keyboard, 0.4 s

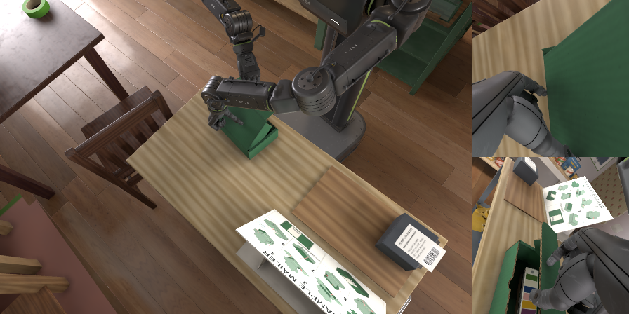R -40 900 628, -5 98 -19, 32 -17 -93, 24, tips 14 13 104, 13 63 105, 6 37 62, -9 34 55, -18 33 50. L -130 984 534, 51 84 -20, 81 -55 -20, 61, tips 12 11 103, 12 -89 104, 5 -36 62, -9 -34 56, -18 -33 50. Base. Camera 1071, -10 92 38, 99 11 0

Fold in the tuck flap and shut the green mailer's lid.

R> f46 k17 q2 j17 x1 thumb -1 1 0 index 0 1 0 L> d2 f2 s1 j1 x2 thumb 1 -1 0
